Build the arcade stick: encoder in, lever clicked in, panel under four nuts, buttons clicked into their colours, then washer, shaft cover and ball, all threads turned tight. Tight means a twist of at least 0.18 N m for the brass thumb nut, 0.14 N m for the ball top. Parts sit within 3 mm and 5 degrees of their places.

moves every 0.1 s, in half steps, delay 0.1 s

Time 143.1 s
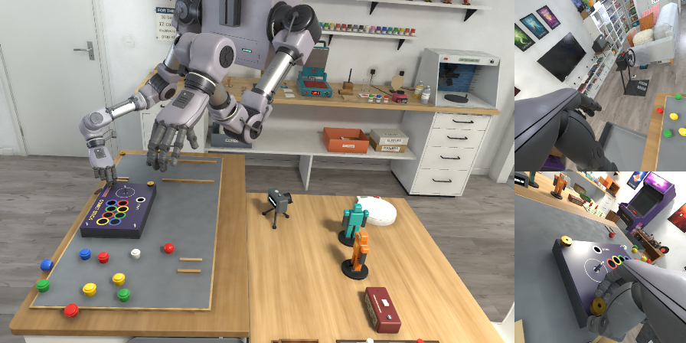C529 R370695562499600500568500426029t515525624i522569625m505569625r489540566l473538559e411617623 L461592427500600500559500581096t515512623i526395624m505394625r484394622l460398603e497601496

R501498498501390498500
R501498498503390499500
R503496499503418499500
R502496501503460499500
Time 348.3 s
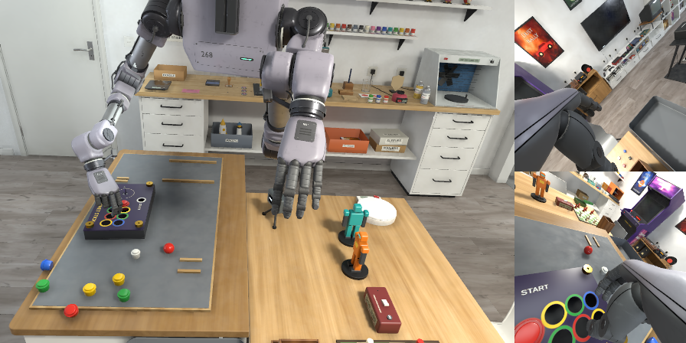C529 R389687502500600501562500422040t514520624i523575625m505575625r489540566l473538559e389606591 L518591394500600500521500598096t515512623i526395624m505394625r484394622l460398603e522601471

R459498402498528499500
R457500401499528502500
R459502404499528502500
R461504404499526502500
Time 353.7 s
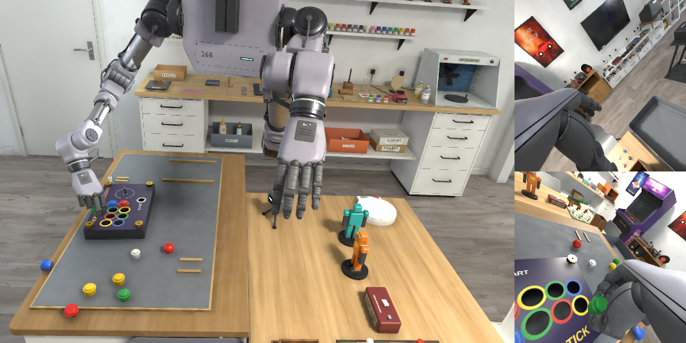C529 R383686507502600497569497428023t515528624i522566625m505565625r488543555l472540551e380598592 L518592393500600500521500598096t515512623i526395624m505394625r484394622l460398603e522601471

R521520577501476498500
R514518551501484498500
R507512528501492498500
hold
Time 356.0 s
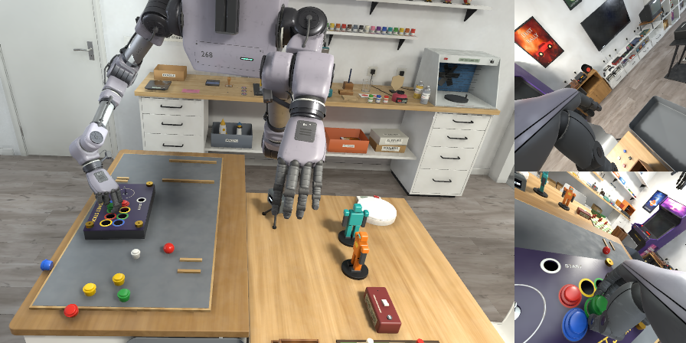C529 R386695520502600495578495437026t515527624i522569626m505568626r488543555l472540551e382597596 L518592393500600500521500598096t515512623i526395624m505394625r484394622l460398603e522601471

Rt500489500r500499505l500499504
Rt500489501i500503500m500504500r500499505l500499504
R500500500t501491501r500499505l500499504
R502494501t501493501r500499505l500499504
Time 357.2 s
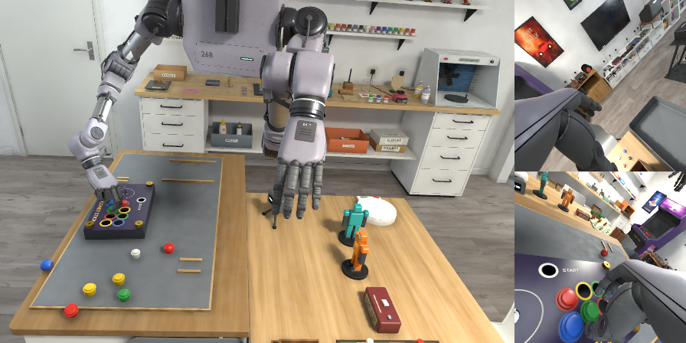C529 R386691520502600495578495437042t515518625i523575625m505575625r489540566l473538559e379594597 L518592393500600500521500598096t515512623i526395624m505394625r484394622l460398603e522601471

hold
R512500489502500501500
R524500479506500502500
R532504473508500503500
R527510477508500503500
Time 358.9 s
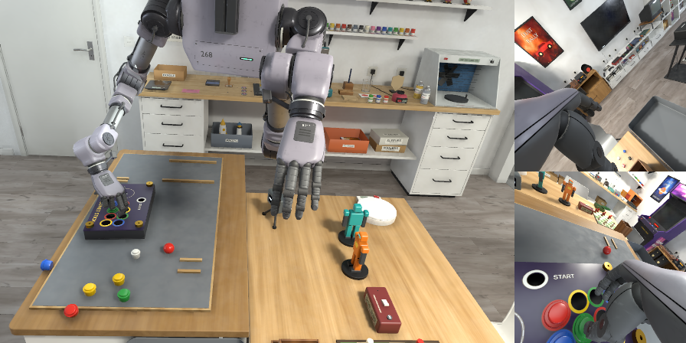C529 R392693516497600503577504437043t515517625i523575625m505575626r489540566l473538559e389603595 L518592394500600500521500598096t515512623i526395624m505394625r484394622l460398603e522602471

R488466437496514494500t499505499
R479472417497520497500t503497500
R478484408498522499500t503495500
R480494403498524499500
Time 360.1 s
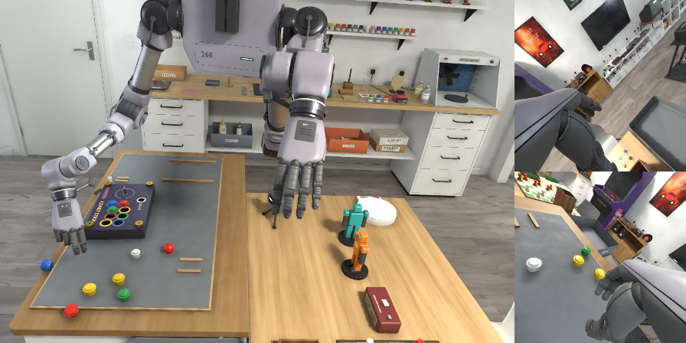C529 R380691459501600501540500409041t515519624i523575625m505575625r489540566l473538559e401621548 L518591393500600500521500598096t515512623i526395624m505394625r484394622l460398603e522601471

R488512454499512502500
R494506479499506502500
R498502493
hold
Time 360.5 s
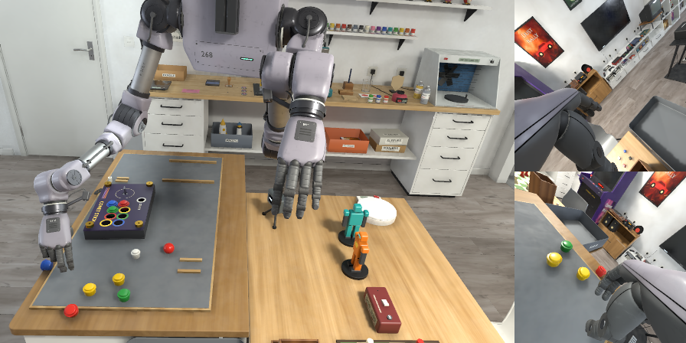C529 R378693451500600501533500406041t515519624i523575625m505575626r489540566l473538559e403621541 L518591393500600500521500598096t515512623i526395624m505394625r484394622l460398603e522601471

hold
B500499505
B501494519
B503487537
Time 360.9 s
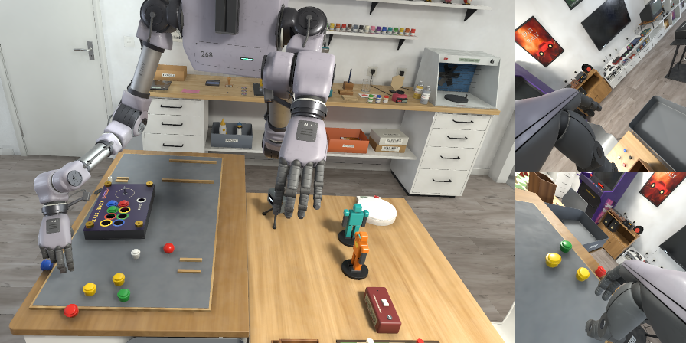C529 R380694448500600500535500406041t515519624i523575625m505575626r489540566l473538559e402621539 L521592394500600500519500598096t515512623i526395624m505394625r484394622l460398603e523601472

B504482551
B504480555
B503482550
B502487538
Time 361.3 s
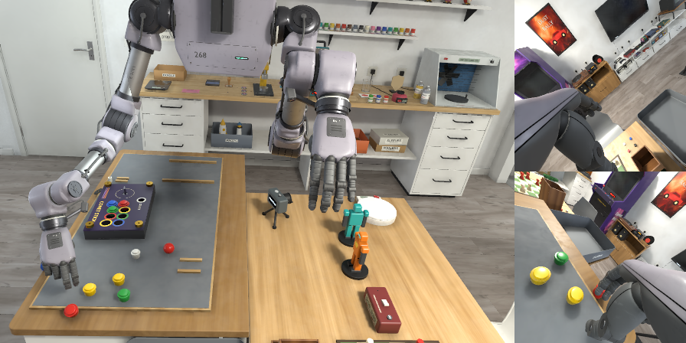C529 R388694433500600500549500413041t515519624i523575625m505575626r489540566l473538559e397621526 L537592401500600500504500600096t515512623i526395624m505394625r484394622l460398603e527601479

B501494518
hold
hold
hold
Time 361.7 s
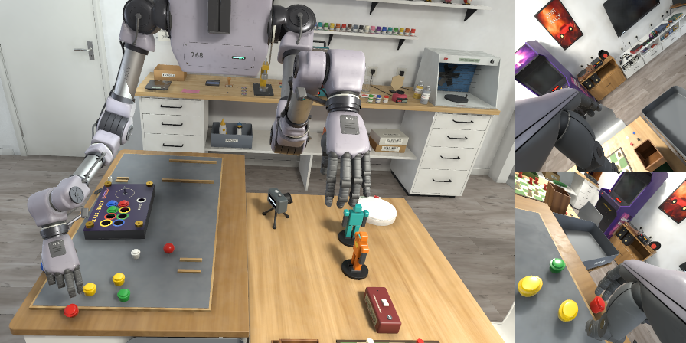C529 R391694430500600500552500415041t515519624i523575625m505575626r489540566l473538559e396621523 L540592403500600500500500600096t515512623i526395624m505394625r484394622l460398603e528601480

hold
hold
R499508478
R498516457
R500516445500498500500
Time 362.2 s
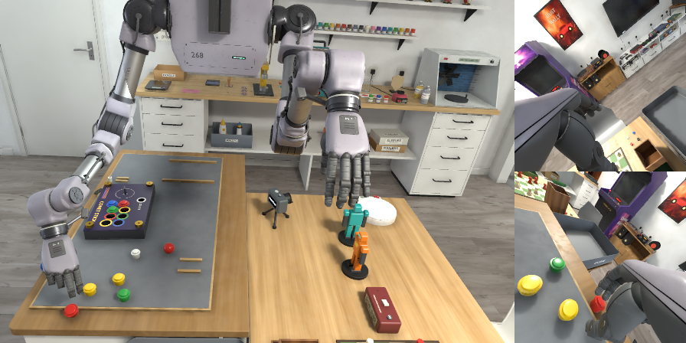C529 R391695427500600500552500415041t515519624i523575625m505575626r489540566l473538559e397620517 L540592403500600500500500600096t515512623i526395624m505394625r484394622l460398603e528601480

R499518453
R499512472
R499504489
hold
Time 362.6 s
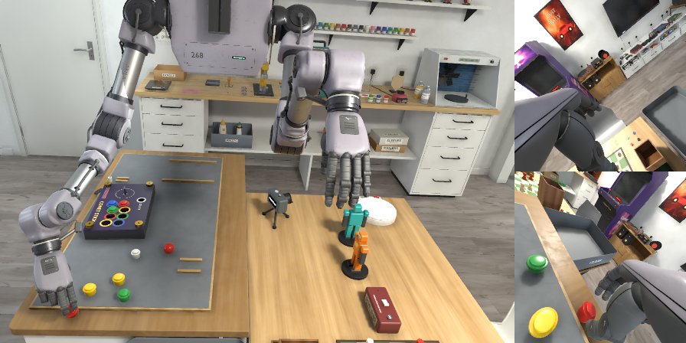C529 R390698418500600501553500415041t515519624i523575625m505575625r489540566l473538559e399616507 L540591403500600500500500600096t515512623i526395624m505394625r484394622l460398603e527601480

hold
hold
hold
R500496500502504501500
R498492499508510501500
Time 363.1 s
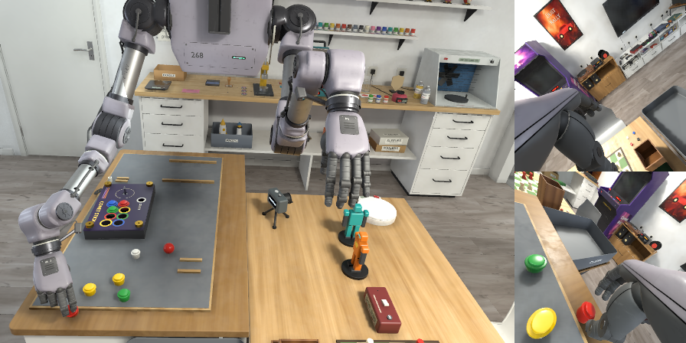C529 R390698418500600501553501415041t515519624i523575625m505575626r489540566l473538559e399616507 L540592403500600500500500600096t515512623i526395624m505394625r484394622l460398603e528601480

R498488499515516501500
R497484497520522503500
R497492497522524503500
R497500497522522503500
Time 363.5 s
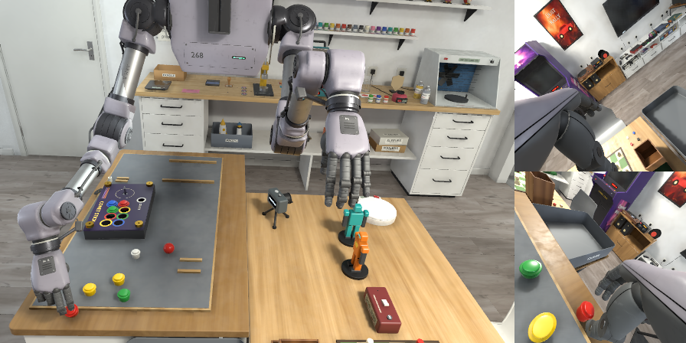C529 R390696419499599510543510410041t515519624i523575625m505575626r489540566l473538559e401616506 L540592403500600500500500600096t515512623i526395624m505394625r484394622l460398603e528601480

R498506499516518501500
R500504500510512501500
R499502502506506502500
hold
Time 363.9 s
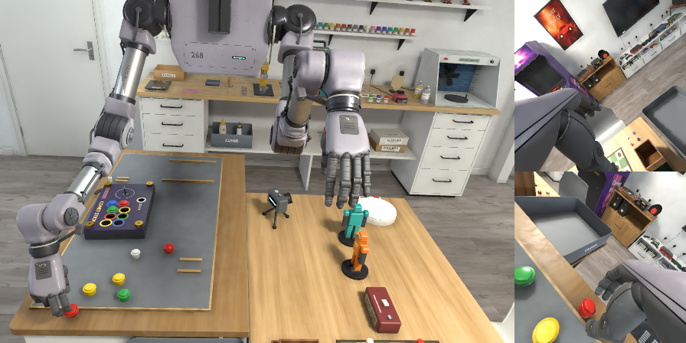C529 R389696419500597523530522407041t515519624i523575625m505575625r489540566l473538559e403615501 L540592403500600500500500600096t515512623i526395624m505394625r484394622l460398603e528601480

hold
R500502500
hold
hold
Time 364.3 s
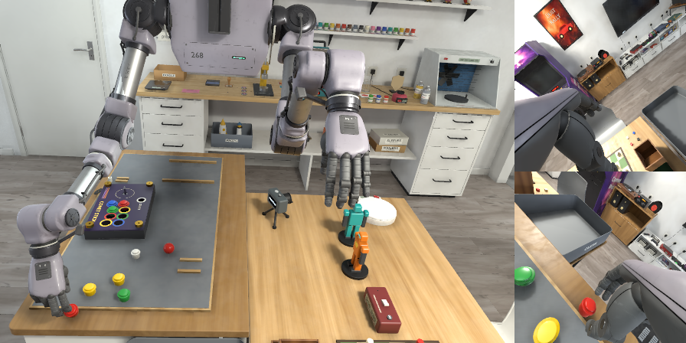C529 R389696419500597524529523407041t515519624i523575625m505575626r489540566l473538559e404614500 L540592403500600500500500600096t515512623i526395624m505394625r484394622l460398603e528601480

R501502498502506501500
R503506497503512503500
R506510496504518506500
R506512494508524509500
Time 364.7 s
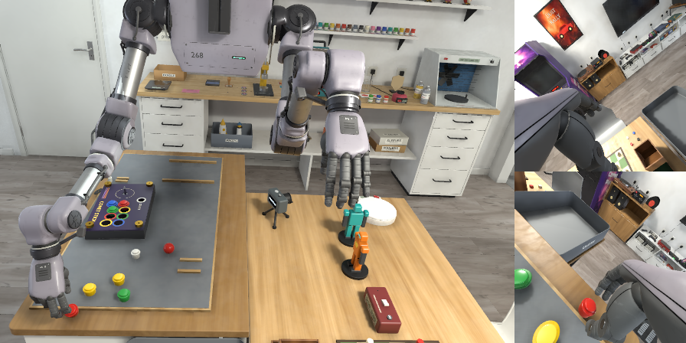C529 R390697418500597525523524406041t515519624i523575625m505575626r489540566l473538559e405614500 L540592403500600500500500600096t515512623i526395624m505394625r484394622l460398603e528601480

R506514494508528509500
R507514492508528509500
R505522497508526509500
R504526499504520508500
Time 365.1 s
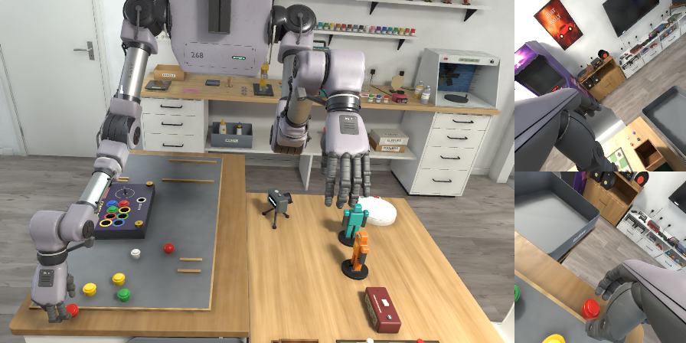C529 R391700417500595531502531405041t515519624i523575625m505575625r489540566l473538559e410613496 L540592403500600500500500600096t515512623i526395624m505394625r484394622l460398603e528601480

R502530507503510503500
R499526508
R498516506
hold
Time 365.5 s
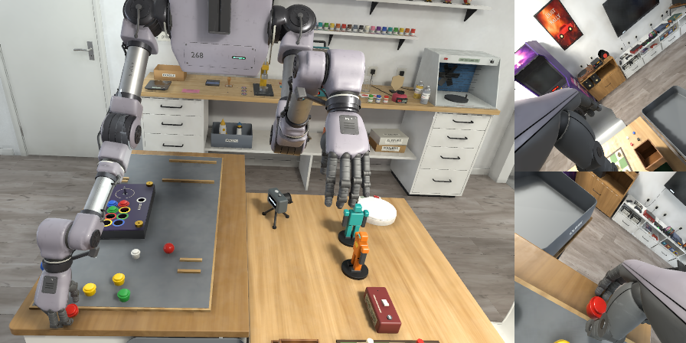C529 R391706418500594533495533406041t515519624i523575625m505575626r489540566l473538559e412610491 L540592403500600500500500600096t515512623i526395624m505394625r484394622l460398603e528601480

hold
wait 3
Rt500503500i500497500m500496500
R501500498499502502500t500505500i500495500m500495500
Ri500495500m500495500
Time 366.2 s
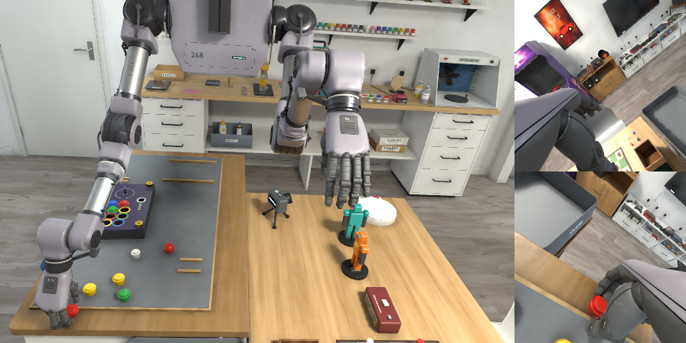C529 R391706419500595533495533406037t515521624i523573625m505573626r489540566l473538559e412610491 L540592403500600500500500600096t515512623i526395624m505394625r484394622l460398603e528601480

R502500501500500500500t500504500i500495500m500495500
Rt500504500i500495500m500495500
Rt500504500i500495500m500494500
Rt500501500i500499500m500499500
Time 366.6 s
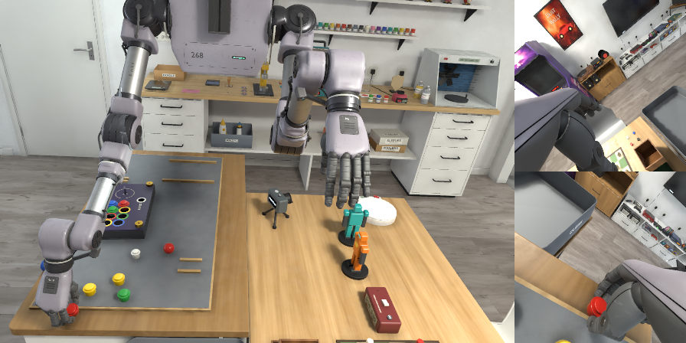C529 R392706419499595533494532406028t515525624i522568625m505568626r489540566l473538559e412610491 L540592403500600500500500600096t515512623i526395624m505394625r484394622l460398603e528601480

Rt500506498i500498499m500498498r500500499
Rt501511497i500496498m500496497r500500497l500500497
R499496497t501513497i500494499m500494498
R498480493i500495499r500500497
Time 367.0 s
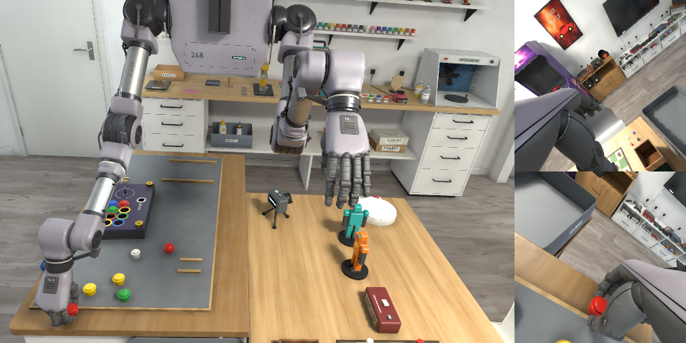C529 R392706419500595533494533406024t515527624i522566625m505566625r489540564l473538557e412610491 L540592403500600500500500600096t515512623i526395624m505394625r484394622l460398603e528601480

R499460491500498500500i500494499m500494499r500500497l500500498
R499452516496492499500l500500498
R499450546495486496500m500494498r500500497l500500498
R498460575493480496500l500501498
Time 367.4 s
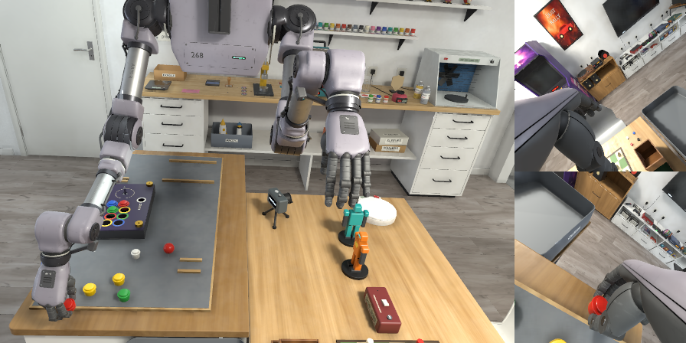C529 R391697420499595531498531405023t515528624i522566625m505566625r489540561l473538555e410617504 L540591403500600500500500600096t515512623i526395624m505394625r484394622l460398603e528601480

R496468592491474495500r500501497l500501498
R495480608492470493500
R496486613490468492500r500501498l500501498
R496488613490468492500
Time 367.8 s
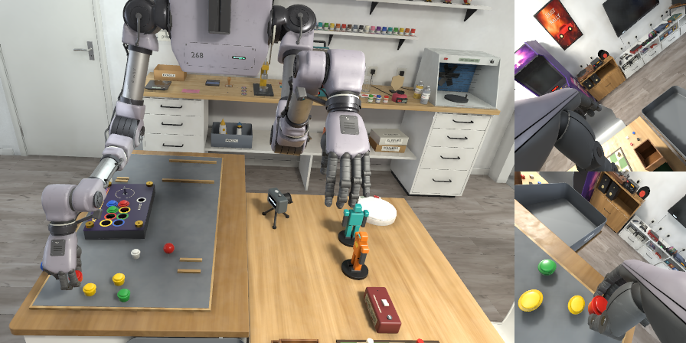C529 R390691437497597525515525404023t515528624i522566625m505566625r488541558l473539553e404623525 L540592403500600500500500600096t515512623i526395624m505394625r484394622l460398603e528601480

R496490613490468492500
R495490610490470492500r500501499l500501499
R495490610490470492500
R496490611490470492500
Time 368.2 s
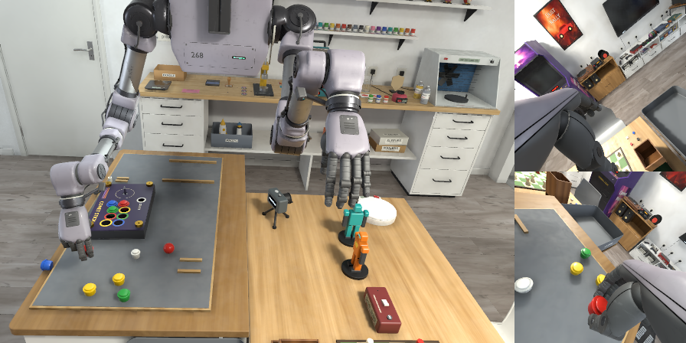C529 R389688463497599515540515410023t515528624i522566625m505566625r488542556l472540551e388618558 L540592403500600500500500600096t515512623i526395624m505394625r484394622l460398603e528601480

R496490613490468492500
R494492612490468492500
R494492612488468492500
R495498608489470494500
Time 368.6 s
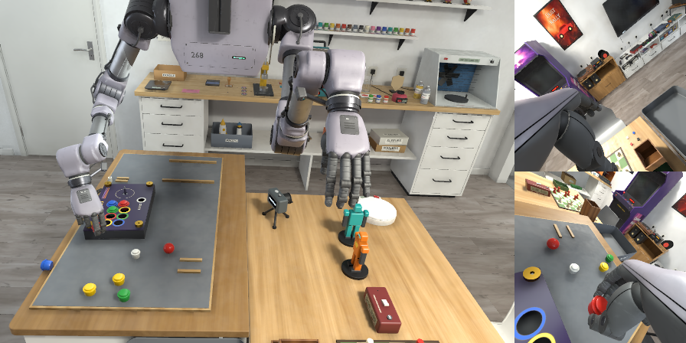C529 R388686487499600506561505421023t515528624i522566625m505566625r488543556l472540550e371600577 L540592403500600500500500600096t515512623i526395624m505394625r484394622l460398603e528601480

R493508609489470494500
R495518589492476493500
R494522561495484496500
R498518537497490497500
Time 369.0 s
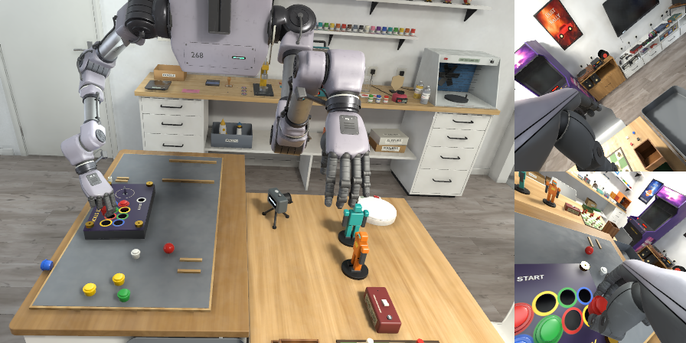C529 R387688508502600498576497435023t515528624i522566625m505566625r488543556l472540550e362587583 L540592403500600500500500600096t515512623i526395624m505394625r484394622l460398603e528601480

R499510516
R499504504500498500500
hold
hold
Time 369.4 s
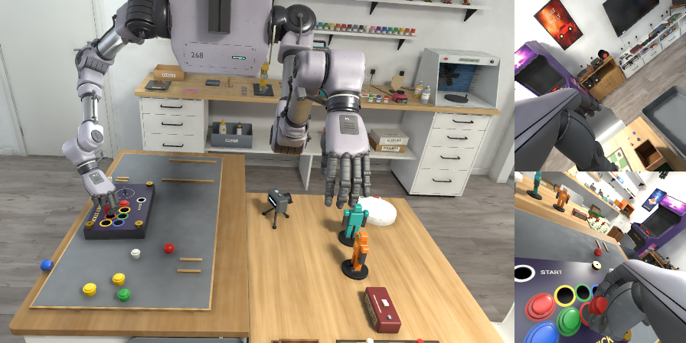C529 R387690511503600497578496437023t515528624i522566625m505566625r488543556l472540550e362586583 L540591403500600500500500600096t515512623i526395624m505394625r484394622l460398603e528601480

hold
R500508500497500501500
R499518502495500503500
R501522503
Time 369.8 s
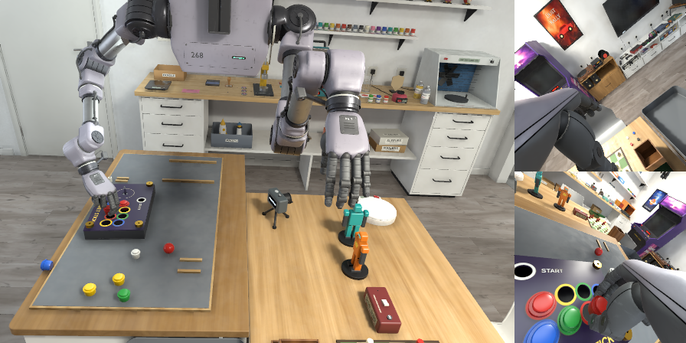C529 R387692511502600496578496438023t515528624i522566625m505566625r488543556l472540550e363588584 L540592403500600500500500600096t515512623i526395624m505394625r484394622l460398603e528601480

R500518500497500501500
R500512500
hold
hold
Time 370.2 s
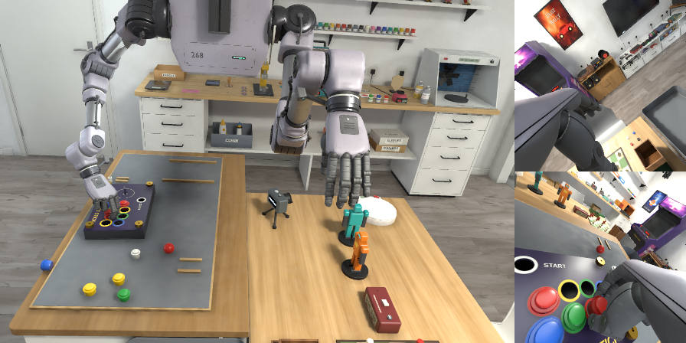C529 R387695511502600494578495438023t515528624i522566625m505566625r488543556l472540550e366590584 L540592403500600500500500600096t515512623i526395624m505394625r484394622l460398603e528601480

Rt500508499i500495499m500496499
Rt500503500i500498500m500499500
Rt500499500i500501500m500501500
hold
Rt500499500i500501500
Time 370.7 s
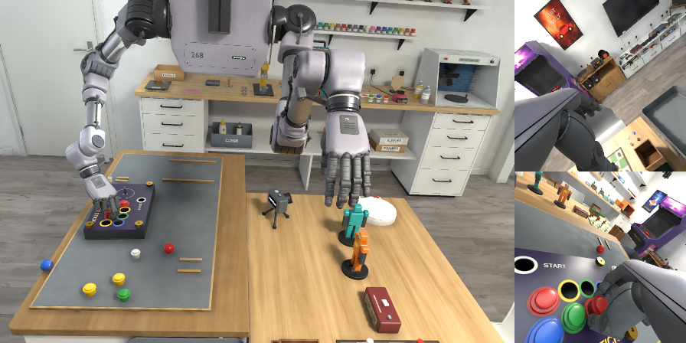C529 R387695511502600495578495438025t515527624i522567626m505567626r488543556l472540550e366590584 L540592403500600500500500600096t515512623i526395624m505394625r484394622l460398603e528601480

Rt500499500m500501500
Rt500496500i500503500m500503500
Rt500491500i501507500m500508500r500499503l500499502
Rt500490500r500498506l500499504
Rt500490501m500504500r500497507l500499505
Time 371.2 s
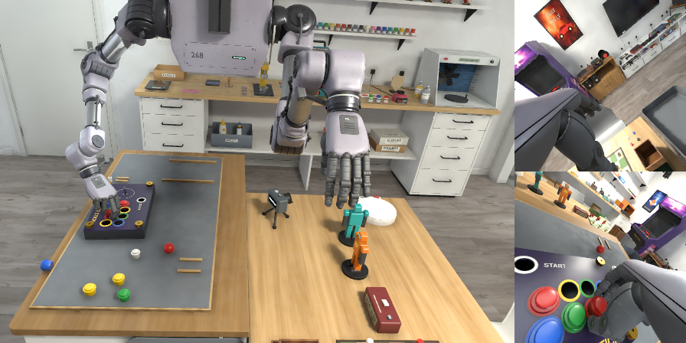C529 R387695511502600495578495438032t515524624i523571626m505571626r488542557l472540551e366590584 L540592403500600500500500600096t515512623i526395624m505394625r484394622l460398603e528601480

Rr500499505l500499505
Rt500494501r500500504l500499504
R499500502t500496500l500499503
R499494502l500499502
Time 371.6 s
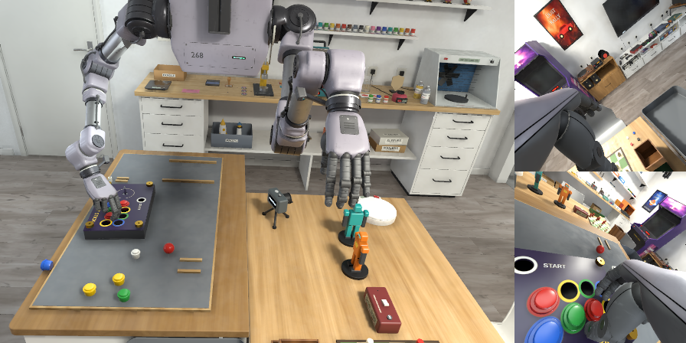C529 R387695511502600495578495438044t515516625i523575626m505575626r489540564l473538557e366590584 L540591403500600500500500600096t515512623i526395624m505394625r484394622l460398603e528601480

R500488500r500500501
R501484498t500504500
R500484500t500505500
R499490502
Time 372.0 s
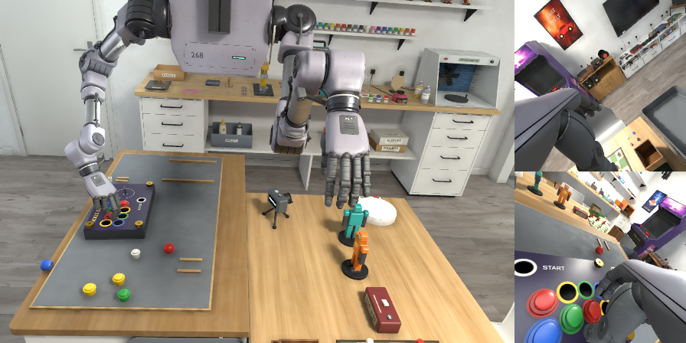C529 R387692511502600494578495438046t515514624i523575626m505575626r489540566l473537559e364588584 L540592403500600500500500600096t515512623i526395624m505394625r484394622l460398603e528601480

R500496500
Rt500501500
hold
hold
R512500489504500501500
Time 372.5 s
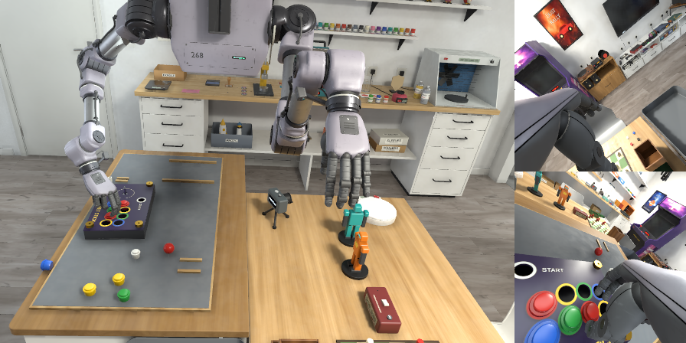C529 R387691511502600495578495438042t515518624i523575626m505575626r489540566l473537559e363587584 L540592403500600500500500600096t515512623i526395624m505394625r484394622l460398603e528601480

R524500479506500502500
R530504474508500503500
R523512480508500503500
R515518486
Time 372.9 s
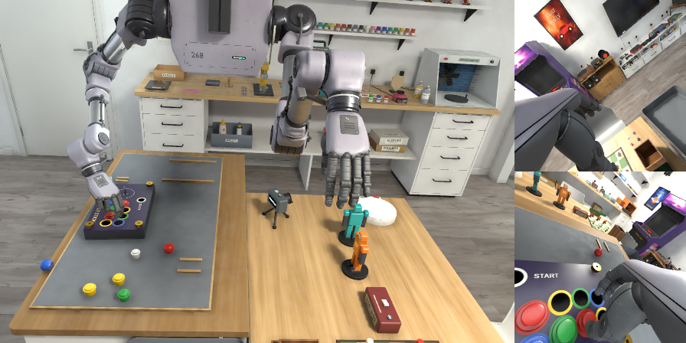C529 R391691508500600498578499438042t515518624i523575626m505575626r489540566l473537559e368593585 L540592403500600500500500600096t515512623i526395624m505394625r484394622l460398603e528601480

R506522496
R502530501t499504500
R501532503t498506500
R501532504t497507500
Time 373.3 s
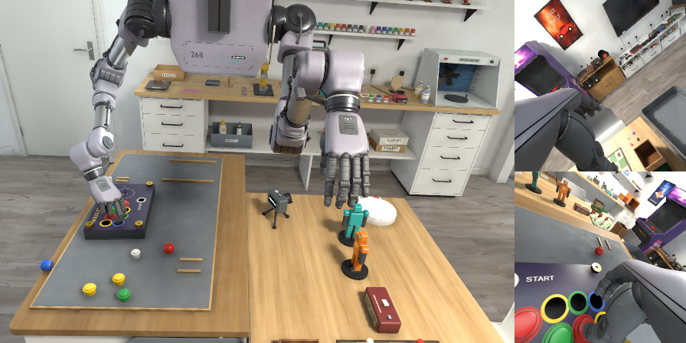C529 R393693506498600501578502437046t517514624i523575626m505575626r489540566l473537559e374597585 L540592403500600500500500600096t515512623i526395624m505394625r484394622l460398603e528601480

R503532505t497508501
Rt496508501
Rt495509501
R503528503
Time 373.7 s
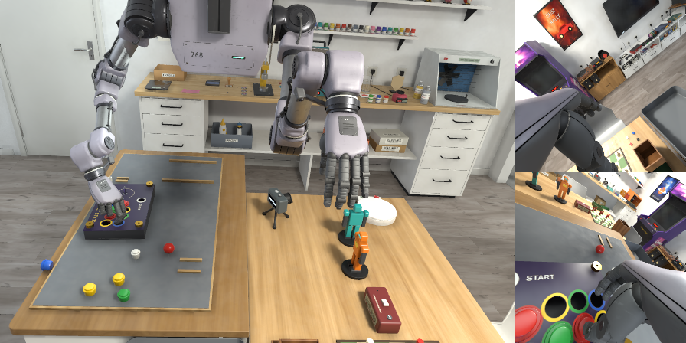C529 R392693506496600503578505437045t518515624i523575626m505575626r489540566l473537559e375598585 L540592403500600500500500600096t515512623i526395624m505394625r484394622l460398603e528601480

R503508503t495510500
R505488497t494510500
R516472459494490492500
R525468420496482494500t500501500
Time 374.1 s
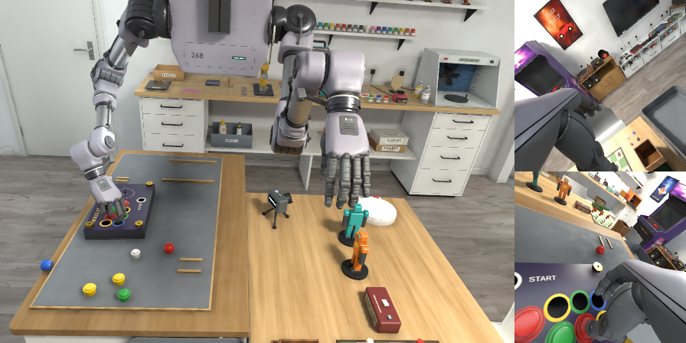C529 R393692506497600502578503437038t513522625i523575626m505575626r489540566l473537559e373597585 L540592403500600500500500600096t515512623i526395624m505394625r484394622l460398603e528602480

R531484401497478497500t503495500
R533504397499478497500
R534514393501478498500t502496500
R532516393500478500500
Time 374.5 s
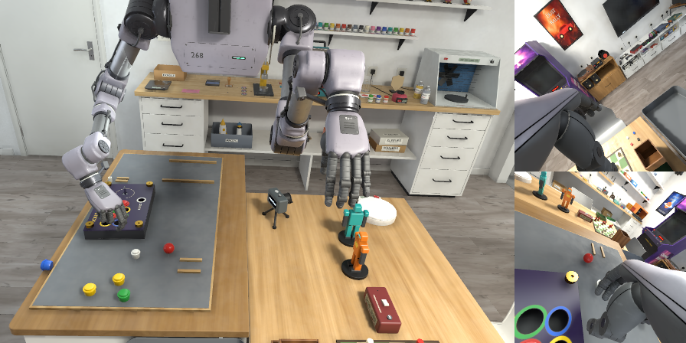C529 R399689487500600500586500449039t514521625i523575626m505575626r489540566l473537559e379609571 L540591403500600500500500600096t515512623i526395624m505394625r484394622l460398603e527601480

R531516396500480500500
R533516397500480500500
R533516395500478500500
R533516397499478502500
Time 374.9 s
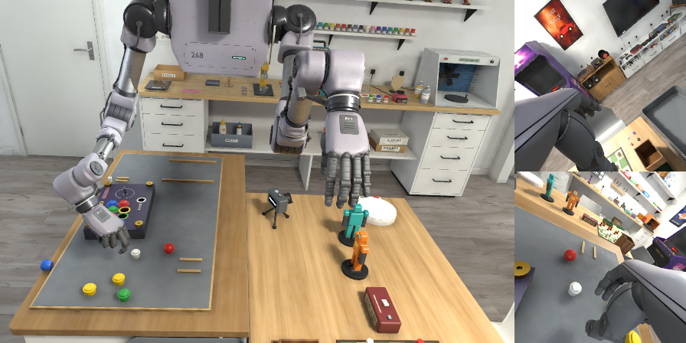C529 R407693461501600501594500466041t515519625i523575626m505575626r489540566l473537559e397623539 L540591403500600500500500600096t515512623i526395624m505394625r484394622l460398603e527601480

R526512416497484501500
R517508443498488499500
R507506473
R504500489499498502500
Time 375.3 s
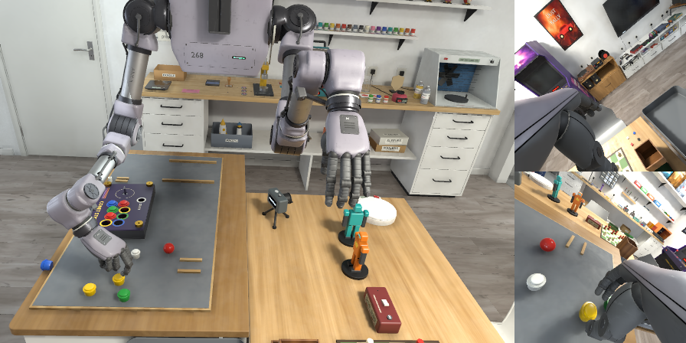C529 R412695445501600500597499477041t515519625i523575626m505575626r489540566l473537559e404622522 L540591403500600500500500600096t515512623i526395624m505394625r484394622l460398603e527601480

R500500500
R500500500
hold
hold
